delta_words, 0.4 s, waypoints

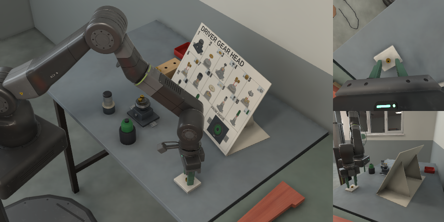R 72 1208 1017, 0 100 0, -20 0 98, 38. Base. Camera 2022, 0 67 74, 100 0 0

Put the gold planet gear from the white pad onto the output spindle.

R down 8 ccw 1 tipright 1 B500500500
